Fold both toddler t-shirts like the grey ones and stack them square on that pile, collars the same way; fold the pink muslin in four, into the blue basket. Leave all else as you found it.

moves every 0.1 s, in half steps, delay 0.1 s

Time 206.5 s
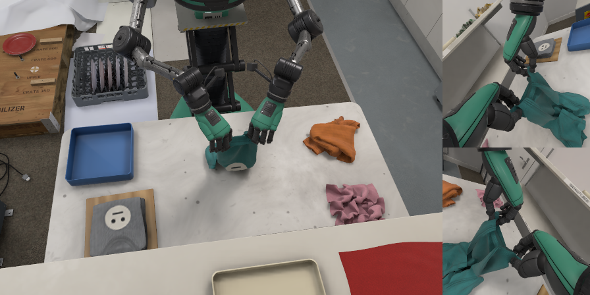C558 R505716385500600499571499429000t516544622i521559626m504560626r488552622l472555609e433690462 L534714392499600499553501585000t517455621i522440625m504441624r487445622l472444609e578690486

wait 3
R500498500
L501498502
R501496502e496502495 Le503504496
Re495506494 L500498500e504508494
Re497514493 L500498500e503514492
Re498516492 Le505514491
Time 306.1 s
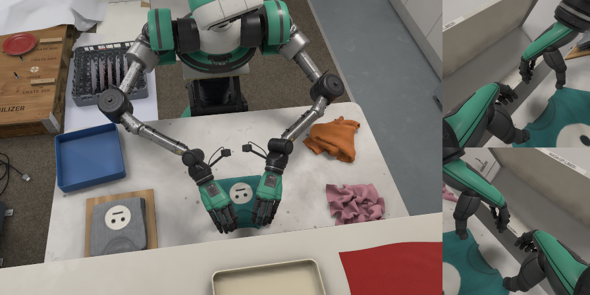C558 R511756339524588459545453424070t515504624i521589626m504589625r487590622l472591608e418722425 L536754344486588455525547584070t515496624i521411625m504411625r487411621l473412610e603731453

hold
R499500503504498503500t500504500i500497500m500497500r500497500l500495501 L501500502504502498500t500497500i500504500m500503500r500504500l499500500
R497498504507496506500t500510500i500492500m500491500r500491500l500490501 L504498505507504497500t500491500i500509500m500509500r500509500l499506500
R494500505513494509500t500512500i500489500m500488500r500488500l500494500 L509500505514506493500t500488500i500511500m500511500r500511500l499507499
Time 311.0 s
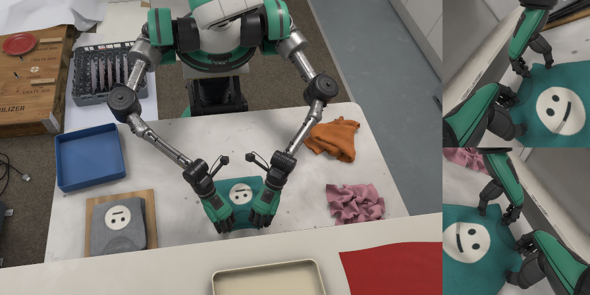C558 R508771346501600499567499426046t515516624i521576626m504577625r487577622l472579609e428715419 L538769350500600500547500589045t515483625i521423625m504424625r488423622l472421609e593723443

Lt501487498i500506499m500503499r500505500l500504500
R498508501t501509499i500494500m500497500r500498500l500498500 Lt501487498i500507499m500504499l500502500
Rt501511498i500493499m500495499r500497500l500497500 Lt501489498i500507500m500504500r500503500l500503500
Rt500510498i500492499m500495499r500497500l500496500 Lt501491498i500506499m500504500r500503500l500504500
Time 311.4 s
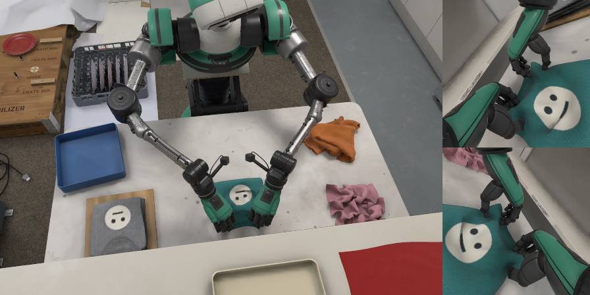C558 R508771346501600499567499426032t516526623i521571625m504574625r487571622l472573609e428715419 L538769350500600500547500589028t516471623i521429624m504427624r488429622l472426609e593723443

R497510499m500495499r500496500l500496500 L502506499t500494499i500505499m500504500r500504500l500504500
Rm500497500r500496500l500496500 Lt500497500r500504500l500504500
Ri500496500m500497501 Li500504500m500502500
Rt500502500i500495500r500497500l500497500 L502506499502500499500t500497500i500505500m500503500r500503500l500503500
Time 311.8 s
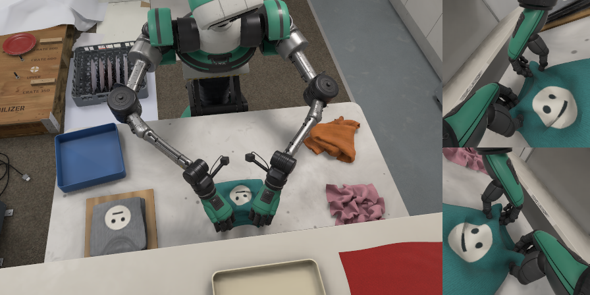C558 R508771346501600499567499426019t516534622i521567624m504569624r487566622l472568609e428715419 L538769350500600500547500588019t516466622i521432624m504431624r488433622l472431609e593723443

Rt500504500i500494500m500497500 Lt500494499i500506500m500503500
Rt501506499i500493499m500497499r500497500l500497500 Lt500491498i499507499m500504500r500503500l500502500
Rt501508498i500492498m500496499r500497500l501497500 Lt501490497i499508498m500505499r500503500l500503500
Rt501508497i500492498m500496499r500497500l501497500 Lt501490497i499509498m500506499r500503500
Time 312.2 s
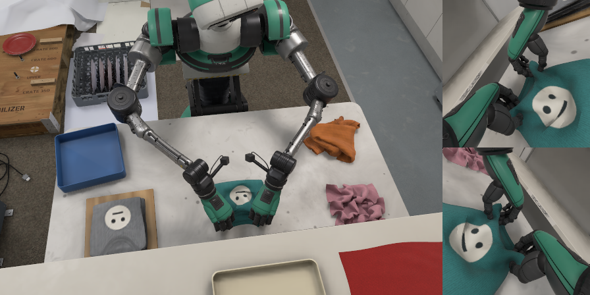C558 R508771346501600499567499426014t516536622i521564625m504566624r487563622l472565609e428715419 L538769350500600500547500588013t516462622i521435625m504433625r488436622l472434609e593723443

Rt500507498 Lr500503500l500503500
R496510500t500508497i499491498m500496499r500498500l500498500 Lt501490497i500509498m500505499
Rt501513496i499489497m500495499 L504508498t501487495i500510497m500506498r500502500l500502500
Rt501516493i499487496m500494498 Lt502484493i500512496m500507498r500502500
Rt502519492i499485495m501493498r500498500l500499500 Lt502483493i499513496m500508498r500503500l500502500
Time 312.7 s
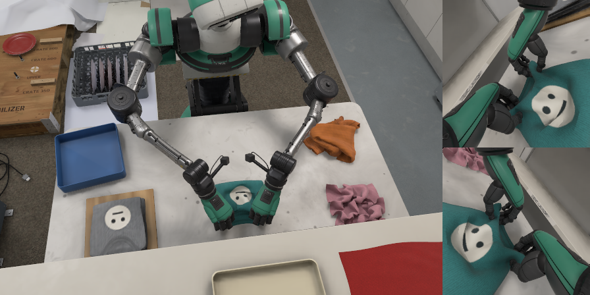C558 R508771346501600499567499426008t517540621i521562624m504563624r487560622l473562609e428715419 L537769349500600500547500588008t516460621i521438624m504436625r488439622l472437609e593723443

R496512500t502519491i499484495m501493498l500498500 Lt502481492i499514496
Rt502519491i499483495r500498500 L503506501t502480491i499515495m501508497
Rt502520491m500492498r500498500l500498500 Lt502479490i499516495m501509497r500502500l501502500
Ri500482494m500492497r500498500l500498500 Lt502478489i499517494r500503499
R494510501t502521490m500492497r500497500
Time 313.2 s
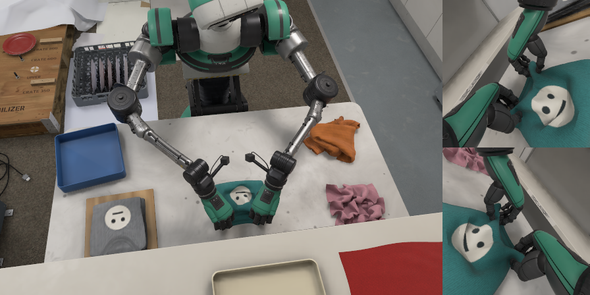C558 R508771346501600499567499426005t517541621i520562625m504561625r487558622l472559609e428715419 L537769350500600500547500588006t516459621i521438625m504438625r487441622l472440609e593723443

Rt502522490i499481494m500491497l500498500 Lm500510496l500501500
R496512500 L504508500
Ri498481493 Ll500501500
Rt502524488i499480492m501491496r500497499l500498500
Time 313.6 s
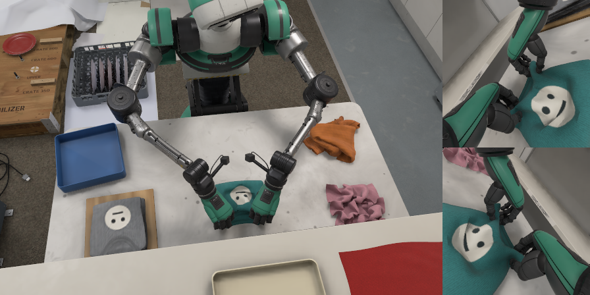C558 R508771346501600499567499426005t517541622i520561626m503560625r487556622l472557609e428715419 L537769350500600500547500588005t516459621i521438625m504438625r487443622l473441609e593723443

hold
R493510499m501491496 Li500517494
Lt503477489
Lr500502500
hold
Li498518493l500501500
R495510498
R495506498 L504504500i498518494
R493502499 L504500500
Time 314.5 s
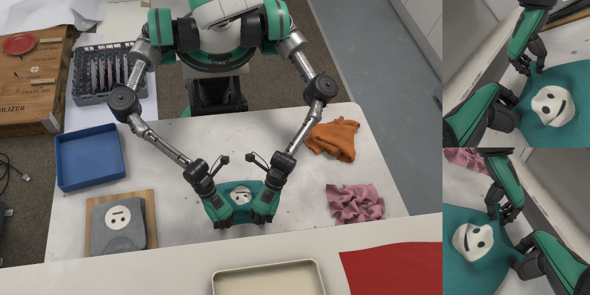C558 R508771346501600499567499426004t517541622i519561626m504560625r487554622l472555609e428715419 L537769350500600500547500588005t516458622i521438625m504438625r487443622l473443609e593723443

R493492499 L504492500m501510496
R492482502501502502500 L505482502i499519493r500502500
R492472502501502502500 L506474504t502477489
R494468501 L504468505l500501500
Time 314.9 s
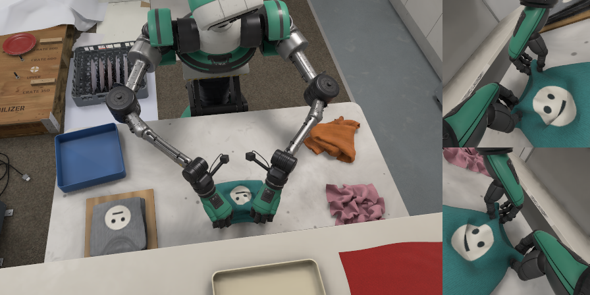C558 R507768346500600500567500426004t517541622i519561626m504560625r487554622l472555609e427714419 L538766350500600500547500588004t516458622i521438626m504439625r487444622l473443609e594722443

R494466501 L504466505
R492468502501502502500 L506468504m500510497
R492470502 L505470502
R492474502 L505474502t503476489m500510496
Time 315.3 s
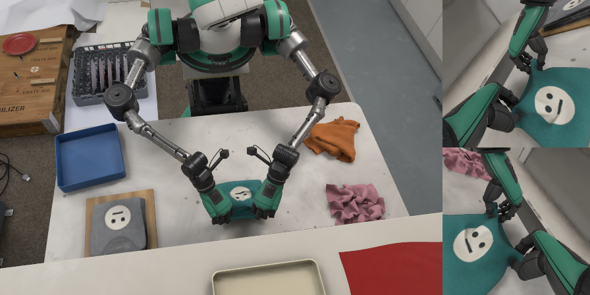C558 R507761347500600500567500425004t517541622i519561626m504559625r487554622l472555609e426711419 L538760351500600500547500588004t516458622i520438626m504439626r487445622l473444609e595720443

R493480499501500502500 L507480501t503476488m501510495r500502499
R493486499 L507486501i500520493l500501500
Lt503476488m501511496
hold
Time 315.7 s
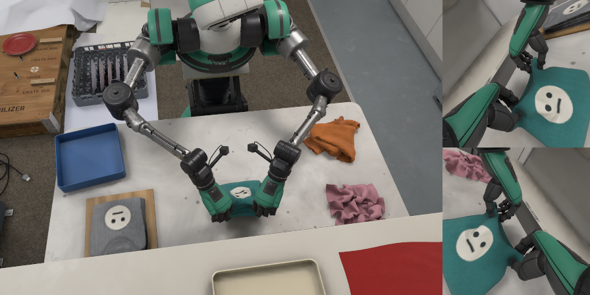C558 R507758347499600501567501426004t517541622i519561626m504559625r487554622l472555609e426710419 L538756351500600500547500588004t517458622i522438626m504440626r487446621l473444609e595718443

Li497521492
Lt502475488i497521492m500511495r500501500l500501500
L504498500
R495498498
Lt502475487i499522492r501501500l500501500
Lm501511495
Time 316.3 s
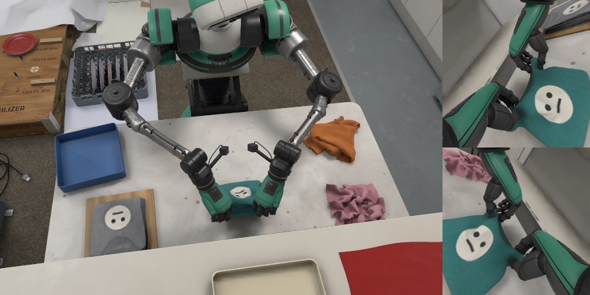C558 R506758347499600501567501426004t517541622i519561626m504559625r487554622l472555609e426710419 L538756351500600500547500588003t517457623i522438626m504441626r487447621l472446609e595718443

hold
Lt502474487r500501500
Li497522491
R496494500 L504494500
R496488502 L504490503r500501500l500501500
R497480504498502501500 L501480506499500498500m500511495
R499474507 L500474509
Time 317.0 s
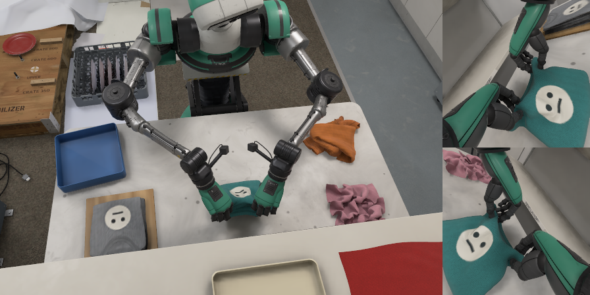C558 R506757347499600501567501426004t517541622i519561626m504559625r487554622l472555609e426709419 L538755351500600500547500588002t518457623i524438627m504442626r488448622l472447609e595718443

R499470512 L499470512
R498468514e490480502 L499468516i496523491
R497468517 L500466518
R496468520 L499468521e513482505
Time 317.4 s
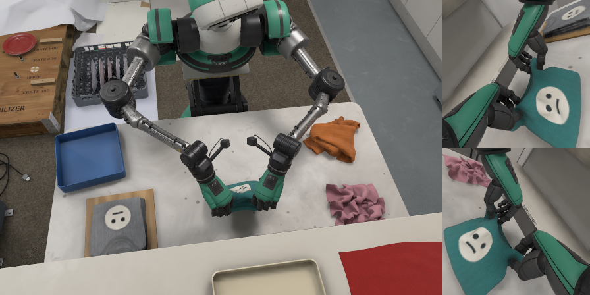C558 R507751350499600500566501425004t517541622i519561626m504559625r487554622l472555609e424706420 L538750354500600500547500588000t518457623i525439627m503444625r488449622l472447609e597716443

R498470523 L498470523t501475487r500501500
R497470526 L497472526m501507497l500501500
R494474525500500500500 L499476525
R496478524 L498480523
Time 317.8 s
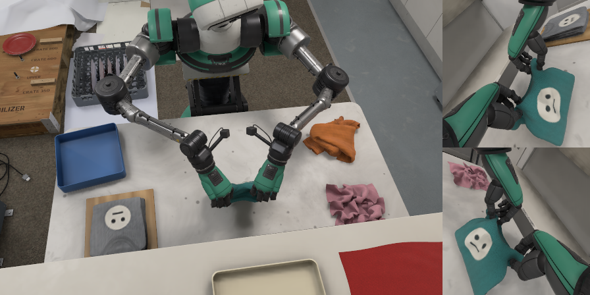C558 R506745355499600500566501425004t517541622i519561626m504559625r487554622l472555609e421704421 L537743358501600500547500588000t518455622i528440626m503446624r488450622l472447609e600713445

R498484519 L498484519
R498490514 L500488513
hold
R499498503 L499498503
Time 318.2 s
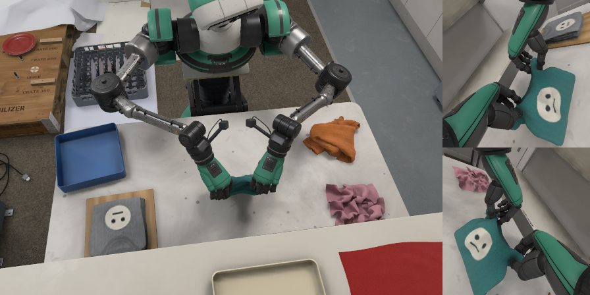C558 R506741359499600500566500425004t517541622i519561626m504559625r487554621l472555609e418703422 L537740362501600500547500588000t518455622i528440626m503446624r488450622l472448609e602712446

hold
hold
hold
hold
